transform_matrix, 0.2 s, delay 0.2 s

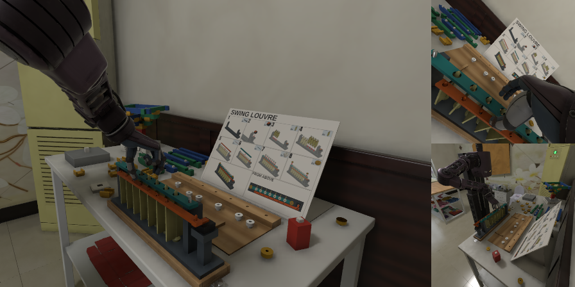R 391 -239 925, 6 -2 -100, 100 -2 6, 42, tips 13 12 104, 20 66 106, 6 66 105, -8 34 55, -18 33 50. Base. Camera 107 -790 1143, 66 71 -23, 74 -68 2
matrix: 0.026 0.998 0.058 0.391 1.000 -0.025 -0.017 -0.239 -0.016 0.059 -0.998 0.925; gripper: 0.042; thumb: 0.013 0.012 0.104; index: 0.020 0.066 0.106; middle: 0.006 0.066 0.105; ring: -0.008 0.034 0.055; little: -0.018 0.033 0.050
base: 0.000 0.000 0.000

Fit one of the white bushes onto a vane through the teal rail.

matrix: 0.077 0.996 0.046 0.420 0.997 -0.076 -0.020 -0.266 -0.016 0.047 -0.999 0.941; thumb: 0.012 0.011 0.104; index: 0.019 0.067 0.106; middle: 0.006 0.067 0.105
